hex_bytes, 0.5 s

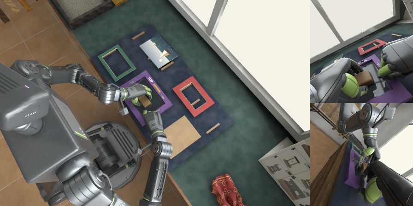R -35 1008 253, -4 89 45, -37 -43 83, 0, tips 16 41 103, 20 51 105, 6 45 64, -10 42 58, -22 41 52. L -58 992 332, 28 95 -10, -80 17 -57, 34, tips 13 -21 124, 22 -70 126, 4 -70 125, -12 -70 122, -27 -65 109. Base. Camera 1042, -1 95 31, 100 1 0

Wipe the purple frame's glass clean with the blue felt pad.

7FF7FE800800800800FFF7F17888427E68668428017FD8127FC80A80C7FF8028055AF8B173F800800800CCF80C80C80A800800800800800800800800800800800800800800800
